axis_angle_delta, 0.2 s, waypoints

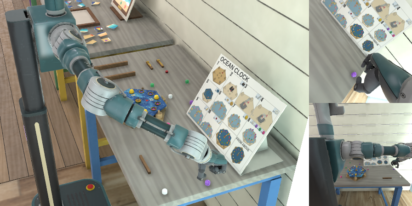R 411 -654 43, 0 -2 -100, 94 34 -1, 20, tips 17 23 106, 17 71 107, 6 44 74, -10 40 66, -21 39 60. Base. Camera -152 -1587 1049, 30 78 -55, 93 -36 0

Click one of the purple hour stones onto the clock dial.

position: 0.0 -0.1 -2.1; rotation: 0.13 0.94 0.30 0.1; gripper: 1.4; thumb: 0.1 0.4 0.0; index: 0.1 -0.5 0.0; middle: 0.0 0.0 0.0; ring: 0.0 0.0 0.0; little: 0.0 0.0 0.0
base: 0.0 0.0 0.0
